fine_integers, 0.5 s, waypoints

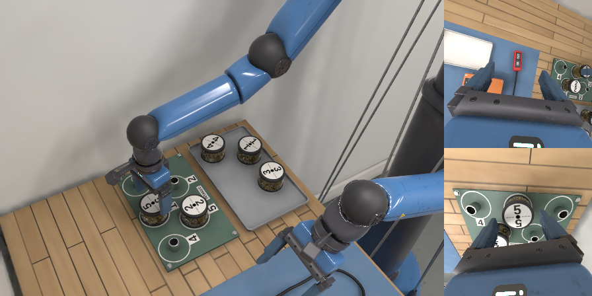R 615 -203 879, 0 0 -100, 28 -96 0, 86. L 502 173 998, 58 -6 -81, 9 -99 14, 94. Base. Camera 811 471 1792, -34 -59 -73, -88 47 3
61467,-20271,87922,31097,4404,55,8648,50236,17311,99810,28902,1969,9113,9400,0,0,0

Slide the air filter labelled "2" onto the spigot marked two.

56346,-17305,89999,30946,5601,7,8648,50223,17312,99815,28901,1969,9118,9400,11,1,1
